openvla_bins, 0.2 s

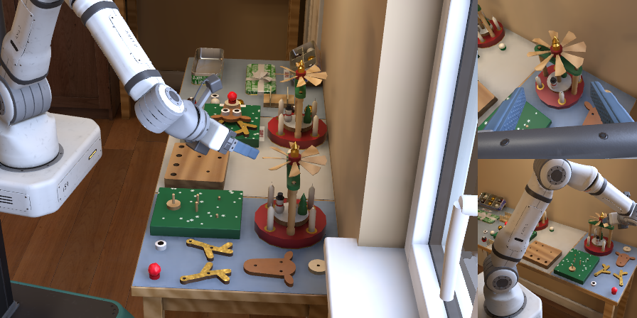R -1 -30 1591, 63 27 72, 61 40 -68, 80. Camera 1052, 2 -86 -51

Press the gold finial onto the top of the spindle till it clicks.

done
